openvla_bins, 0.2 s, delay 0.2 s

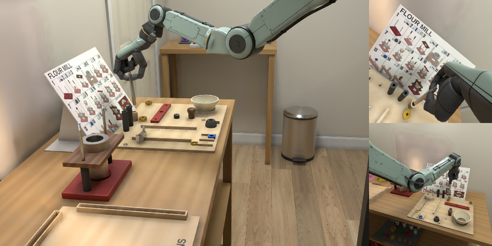R -198 -156 1578, 3 93 36, -98 -3 19, 0, tips 22 42 128, 24 68 131, 8 53 76, -13 51 68. Base. Camera 582, -3 -93 -36

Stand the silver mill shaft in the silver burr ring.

110 128 97 128 128 128 0 128 128 128 128 128 128 128 128 128 128 128 128 128 128 128
